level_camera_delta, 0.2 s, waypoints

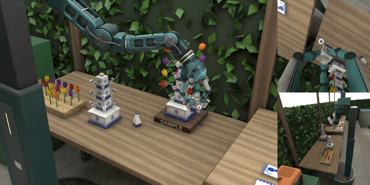R 215 560 1053, 21 98 1, -73 15 67, 31, tips 0 -19 151, 22 13 152, -23 13 152. Base. Camera 836, -1 45 89, 100 1 0

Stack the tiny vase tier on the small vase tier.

R499479500500500500485t500510496i479493490m520493491 B500500500
